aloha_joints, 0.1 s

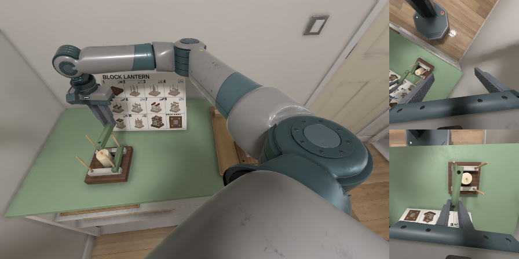R joints 83 27 -82 88 84 -95 110, 660 -128 995, -1 -1 -100, 76 65 -1, 21. L joints 101 47 -70 102 -76 115 -121, 562 291 1240, 0 0 -100, 0 100 0, 128. Torso joints 764. Base. Head -46 50. Camera 110 -54 1484, 44 -46 -77, -72 -70 0
[1.767, 0.825, -1.229, 1.782, -1.321, 2.010, -2.105, 1.00, 1.447, 0.469, -1.434, 1.542, 1.461, -1.656, 1.922, 0.17, 0.764, 0.000, 0.000, 0.000, -0.802, 0.879]

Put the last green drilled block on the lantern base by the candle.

[1.767, 0.825, -1.229, 1.783, -1.320, 2.010, -2.104, 1.00, 1.456, 0.349, -1.441, 1.435, 1.443, -1.648, 1.835, 0.00, 0.764, 0.000, 0.000, 0.000, -0.801, 0.879]
